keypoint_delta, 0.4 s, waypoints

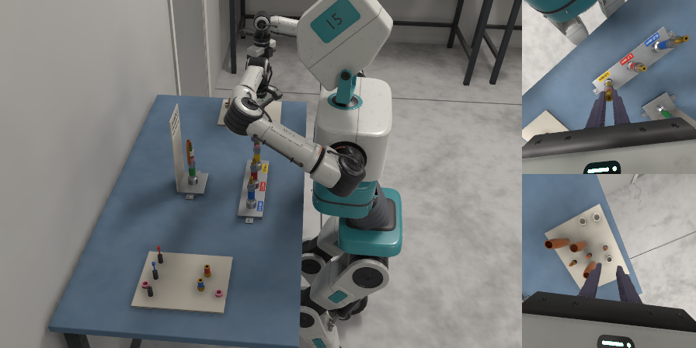R 12 1048 1923, 0 100 0, 60 0 80, 36. L -3 1019 1489, 0 100 0, -56 0 -83, 15. Base. Camera 2008, 1 62 78, 100 -1 0

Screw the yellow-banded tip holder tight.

R500500500 L500500500500500526500500473 B500500500
